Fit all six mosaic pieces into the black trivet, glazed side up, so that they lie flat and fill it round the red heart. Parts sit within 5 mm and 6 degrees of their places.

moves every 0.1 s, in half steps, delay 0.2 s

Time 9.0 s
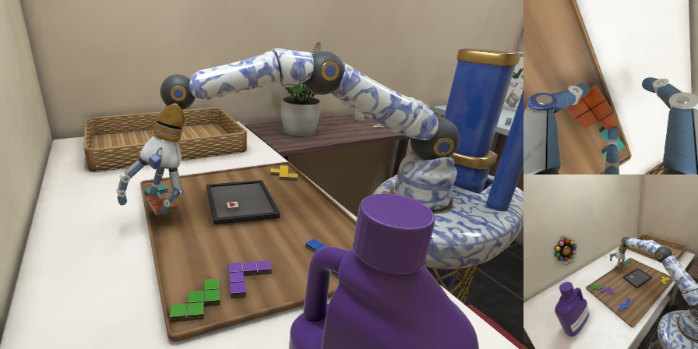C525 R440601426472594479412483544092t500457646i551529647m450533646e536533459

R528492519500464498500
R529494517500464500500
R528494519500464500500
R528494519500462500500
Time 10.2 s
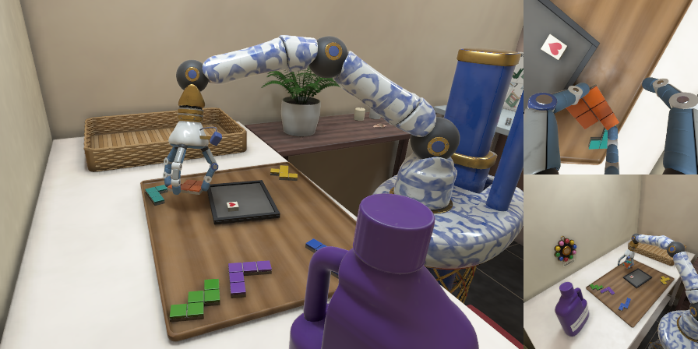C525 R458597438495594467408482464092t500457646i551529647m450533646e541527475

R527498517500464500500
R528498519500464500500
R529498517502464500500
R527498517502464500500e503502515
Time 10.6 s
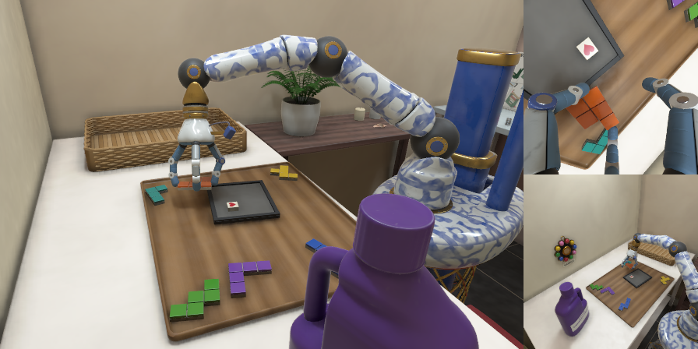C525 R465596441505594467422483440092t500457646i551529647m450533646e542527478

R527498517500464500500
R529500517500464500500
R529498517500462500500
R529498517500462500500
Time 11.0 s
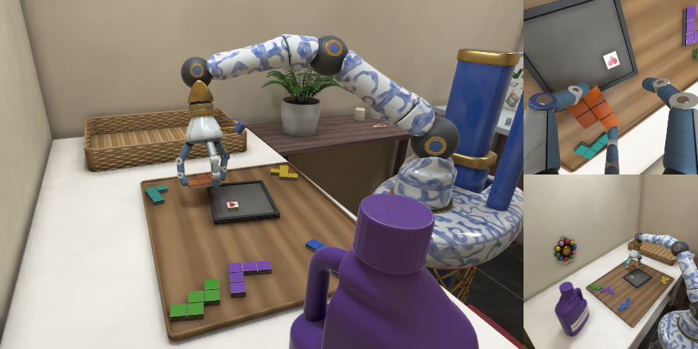C525 R471596445513594470441482421092t500457646i551529647m450534646e543527481

R527500517502464500500
R527500517502464500500
R529500517500464498500
R529500517500464500500
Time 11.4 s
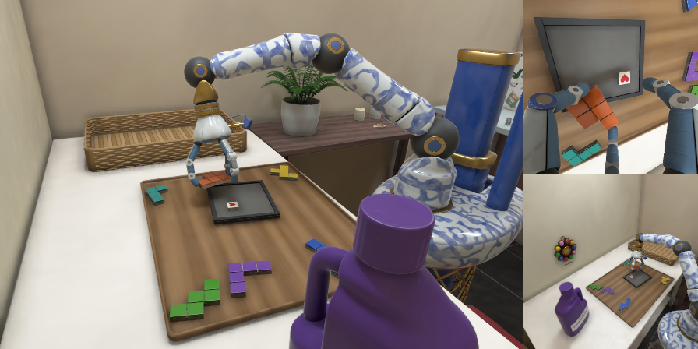C525 R477596449520595475466483408092t500457646i551529647m450534646e544526483

R529500517500464500500
R529500517500464500500
R527502517500462500500
R529502517500462500500
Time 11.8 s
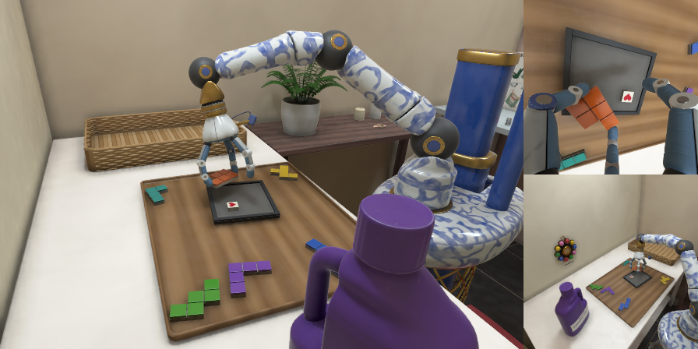C525 R484596453526595481493483402092t500457646i551529647m450534646e546524485

R529502517502464500500
R529502517502464500500
R529504517500464500500
R529504517500464500500
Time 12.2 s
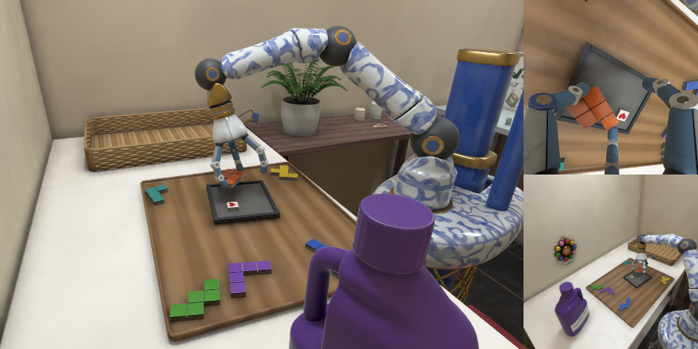C525 R490597457530595490521483404092t500457646i551529647m450534646e549521487

R529504515500464500500e515490514
R529506515500464500500
R527510517500464500500
R525510514500468500500
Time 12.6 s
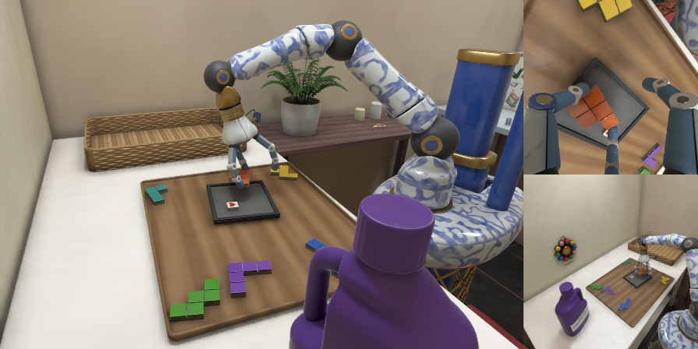C525 R497598461531595498547483413092t500457646i551529647m450534646e552519489

R521512513500472500500
R516514510500480500500
R509514504500488500500
R503508503
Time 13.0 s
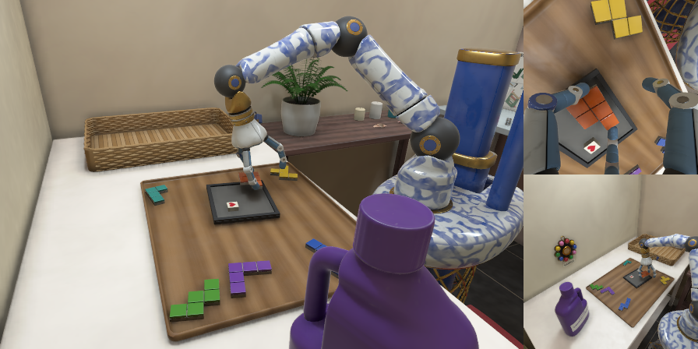C525 R503601465530595506568483429092t500457646i551529647m450534646e556516491

hold
hold
hold
R500510500498500501500
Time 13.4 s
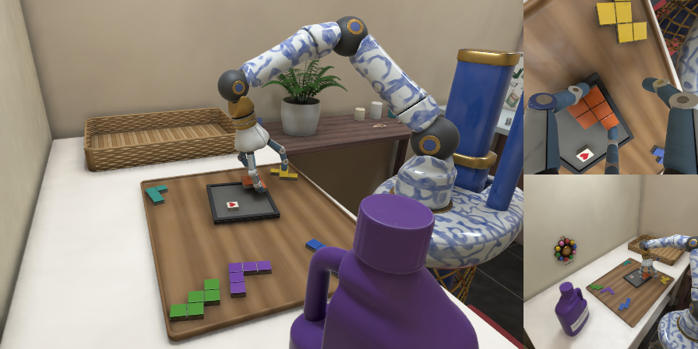C525 R503603466530595507570483431092t500457646i551529647m450534646e556516492

R500520500497500503500
R500516500
R500508500500500502500
hold
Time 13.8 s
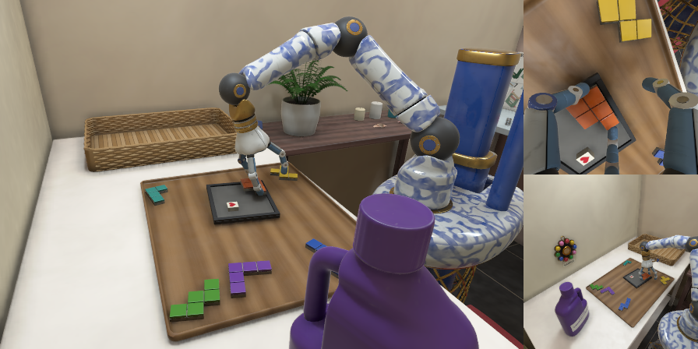C525 R503605466529595506571483431092t500457646i551529647m450534646e556517492

hold
hold
R502500500t500497500m505495500
R503500503t500499500m500500501
Ri501501500m499501500
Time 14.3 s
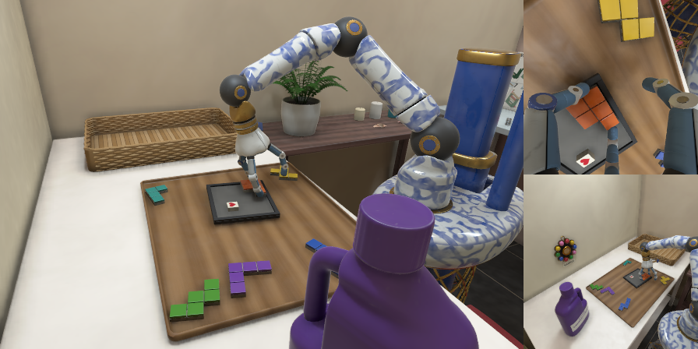C525 R503606466529596506571483431092t500457646i551529647m450534646e556517492

R500502500t500501500i502501500m498501500
Rt500499500i503502500m498501500
R500500500t500498500i503502500m497501500
R500492500t500489500i504502500m495501500
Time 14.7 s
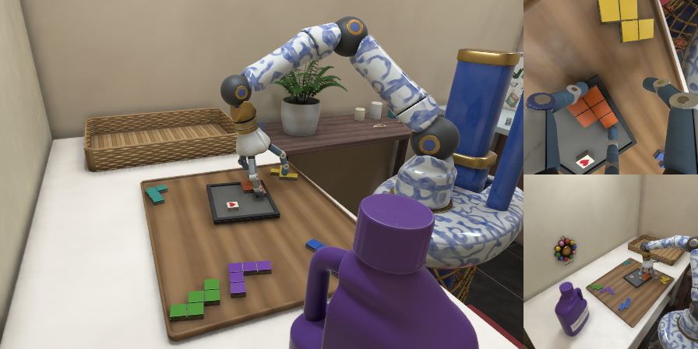C525 R504606466528596506571484431096t500455646i552530647m448535647e556517493

R500482500t500483500i502501500m496499500
R500470500t500488500i500500499m499498500
R500462500t500496500i498499500m501497500
R500474500i497498500m503497500
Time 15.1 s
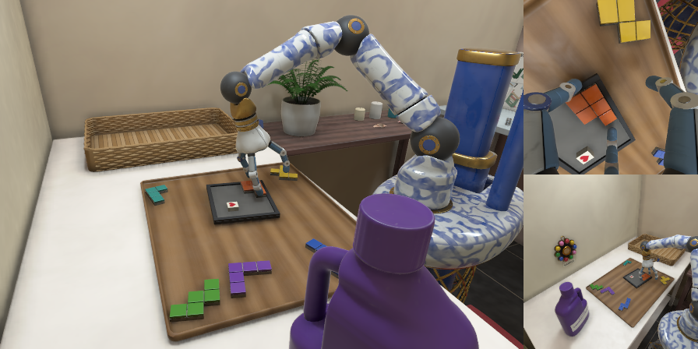C525 R504604466529596506571483431109t500442647i555532647m444535647e557516492

Ri497498500m503497500
R500498500m504497500
hold
hold
hold
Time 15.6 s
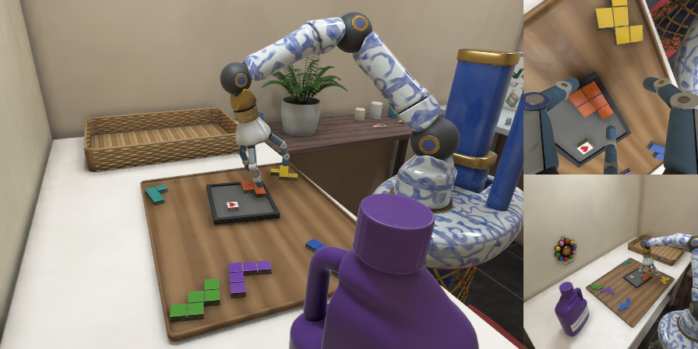C525 R504599466529596506571483431104t500441647i552530647m448531647e559514492

R512492517501506496500
R526486537504514493500
R542486557504520491500
R553494570505526489500e536488529
R557500579506528485500
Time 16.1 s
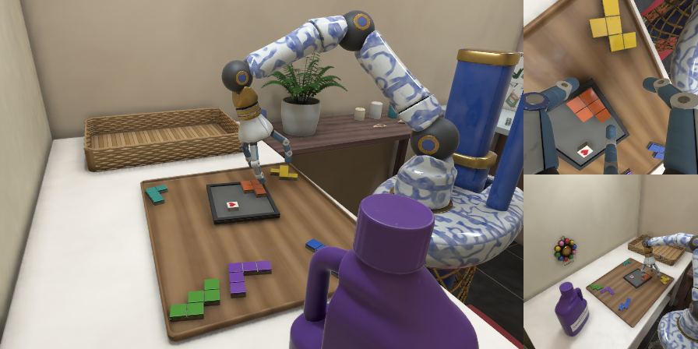C525 R506597470531595506567483428103t500441647i551530647m449530647e561513493

R556506577504528484500
R550514567503526486500
R542520557503520488500
R526524537500512492500
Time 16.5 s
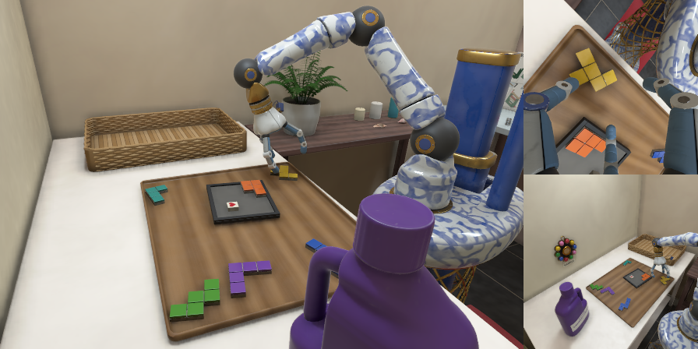C525 R519597486541591501549479415103t500441647i551530647m449530647e569510499

R514524520501508496500
R506514508
R501504502
hold
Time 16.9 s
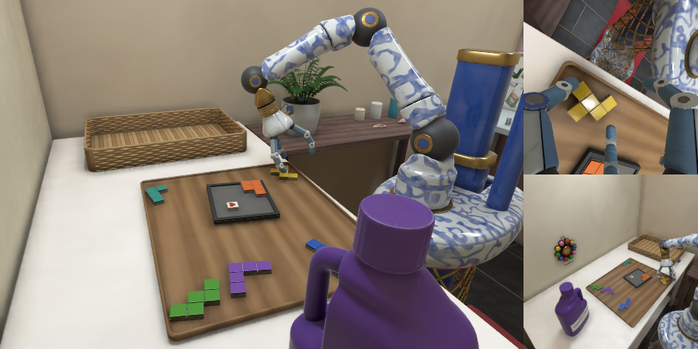C525 R525602495546589497537478410102t500441647i551530647m449530647e570511503

hold
R500514500498498500500
R500528500
R498528500
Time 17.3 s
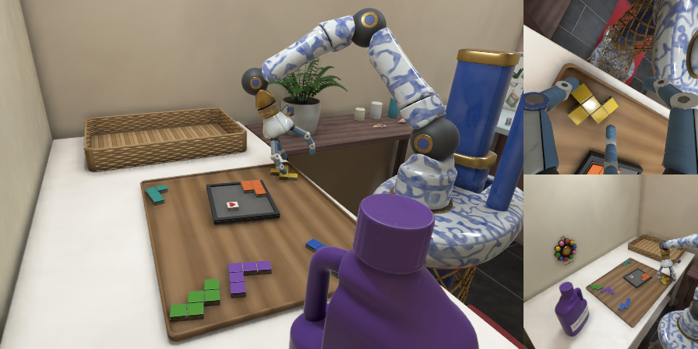C525 R525603496546589497537478410102t500441647i551530647m449530647e570512503

R499522498
hold
hold
R500500500t500499500i498499500m502498500
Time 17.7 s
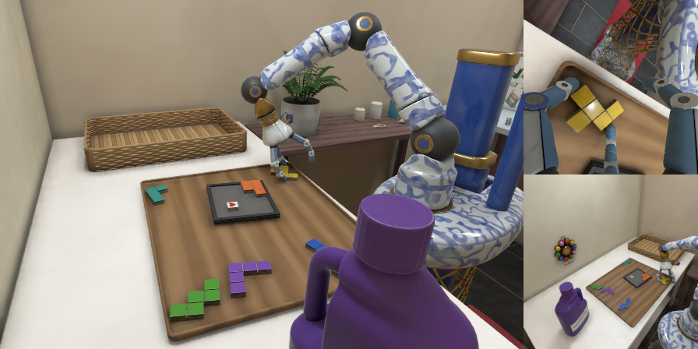C525 R525609495547588497538477410102t500441647i551530647m449530647e568514504

Rt500505500i491495500m509494500
Rt500502500i487493500m502498500
Rt500510500m505497500
Rt500513500m504498500
Rt500517499m507496499
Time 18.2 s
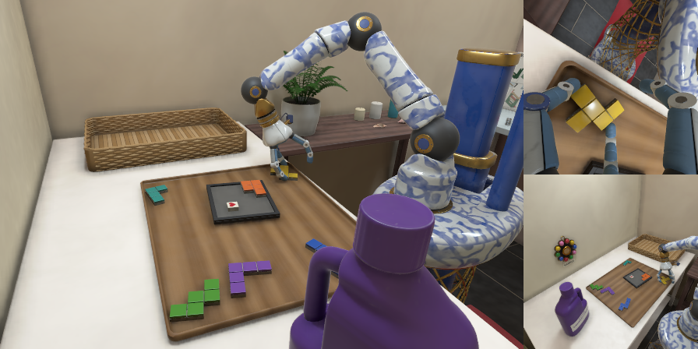C525 R525609495546589497538477410092t500443647i545526647m454527647e568514504

Rt500517498m509493499
Rt500517498m508490500
Rt500515498m507486500
Rt500513498m507486500
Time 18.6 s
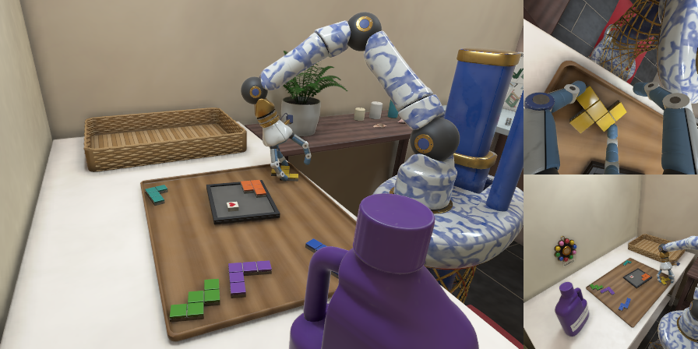C525 R525609495546589497538477410083t500452647i539523647m453531646e568514504

Rt500509498m507486500
hold
hold
R500492500
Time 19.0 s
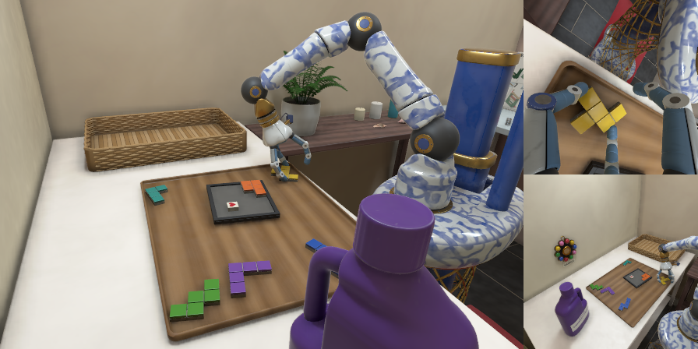C525 R525609495546589497538477410084t500454647i539523647m450531646e568514504

R500484500
R500470500
R500462500
R500474500
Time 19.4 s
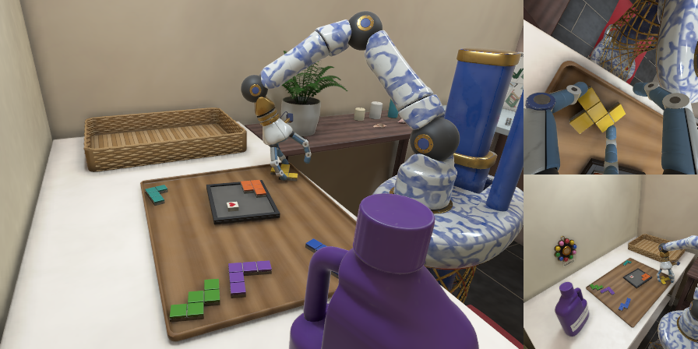C525 R525607495546589497538477410084t500454646i539523647m449530647e569513504

R502490500
hold
R500500500
R498498500500502498500
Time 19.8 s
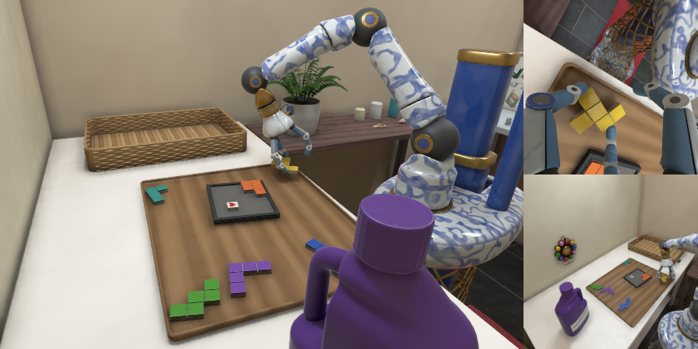C525 R525602495546589497538477410084t500454646i538523647m449530647e571511502

R495492495500510498500
R490486489500518500500
R485486486500526502500e499504506
R483488484498534500500
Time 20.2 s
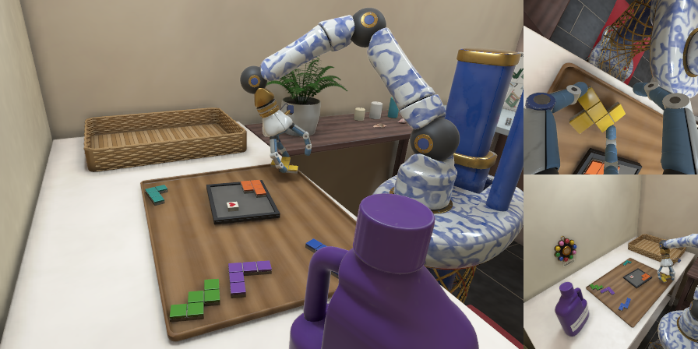C525 R525601495547588495535477409084t500454646i538523647m449530647e570511502

R482490481498538500500
R482492479500536500500
R482494481500536502500
R482494481500538502500
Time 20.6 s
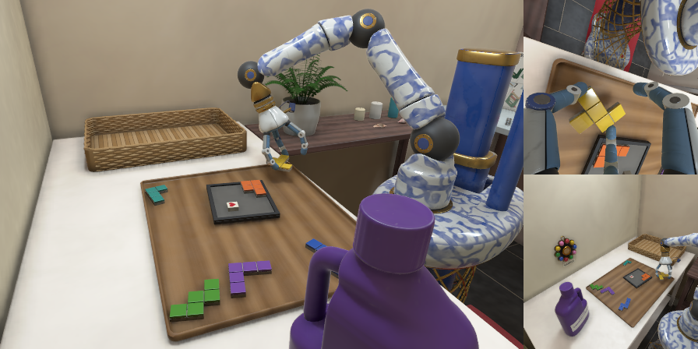C525 R521599491544588484512476404084t500454646i538523647m449530647e570512503

R482494481500538500500
R480494479498536500500
R480496479498536501500
R482496481500536502500
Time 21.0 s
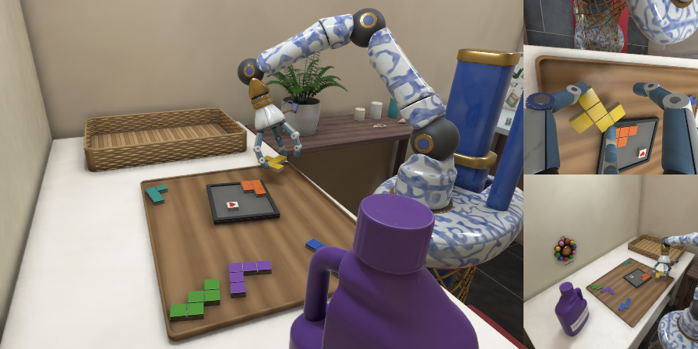C525 R517597486538588472485477404084t500454646i538523647m449530647e570512502

R484496482500536500500
R482496479500536500500
R482496479500538502500
R482496479500538502500
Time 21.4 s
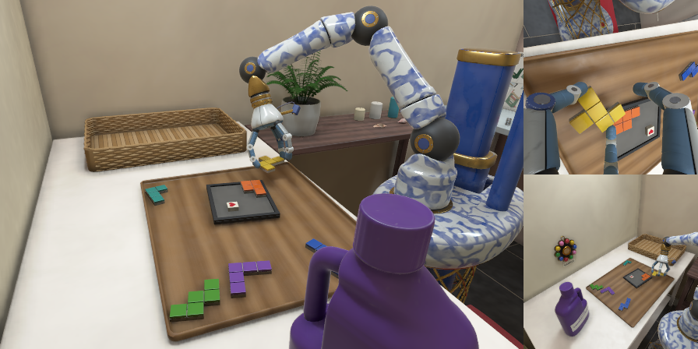C525 R513596482528588463459476412084t500454646i538523647m449530647e571510501

R484496480500536502500
R482498479500536500500
R482498479500536500500e514488493
R482498479500538502500
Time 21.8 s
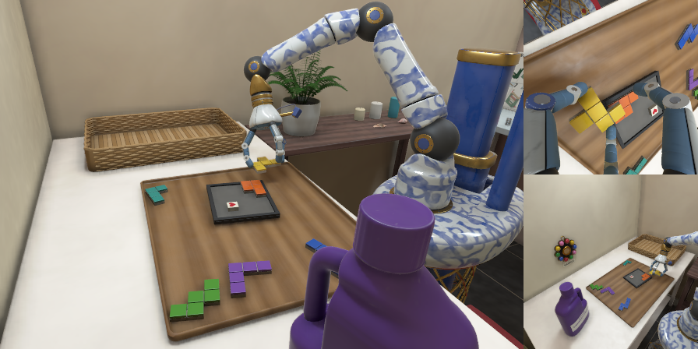C525 R508596477516588456437475427084t500454646i538523647m449530647e573507499

R484498480500538502500
R482498479500536502500
R482498479500536500500
R484498480500536500500
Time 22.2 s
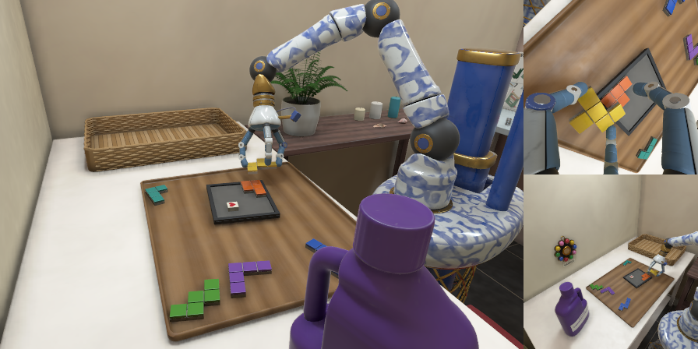C525 R504596472503588453419475448084t500454646i538523647m449530647e576504496

R483498477500536502500
R483500477501536502500
R482500479502536500500
R482500479500536500500
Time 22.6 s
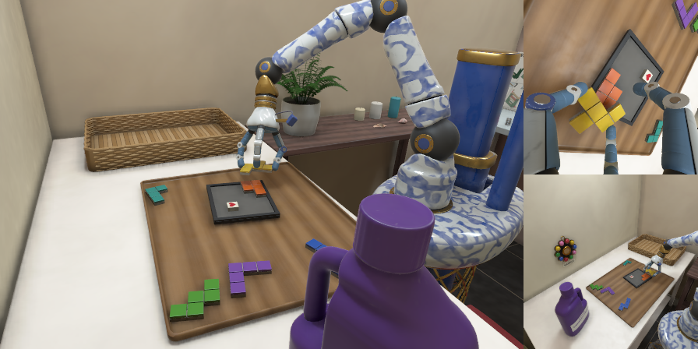C525 R500595467489588454407474472084t500454646i538523647m449530647e578501492

R483500477500538502500
R483500477501538502500
R485502478502536500500
R482502479502536500500
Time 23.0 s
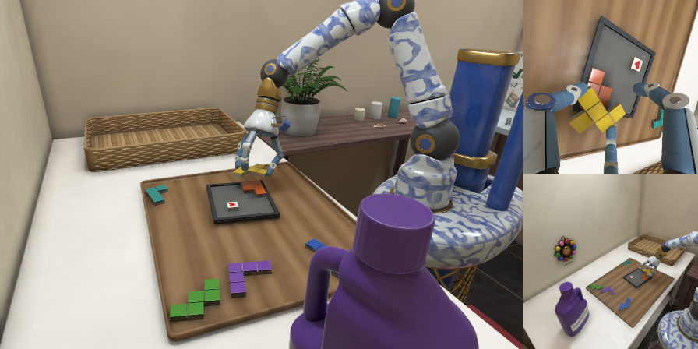C525 R495595463477588459403474499084t500454646i538523647m449530647e580498486

R482502479500536500500
R483502477500536500500
R481504477501538502500
R483504477501536502500
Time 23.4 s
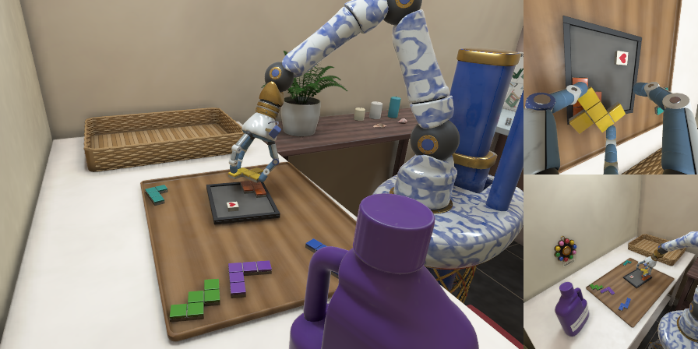C525 R491596458466589468407474525084t500454646i538523647m449530647e581496479

R483506477502536500500
R482508479502536500500
R482510479502534500500
R486512482500528500500
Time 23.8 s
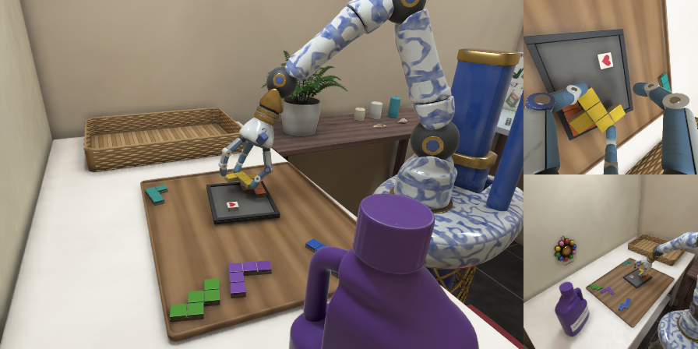C525 R487597454458588479418473550084t500454646i538523647m449530647e580495472

R491514487500520500500
R495514495502514500500
R499508498
hold
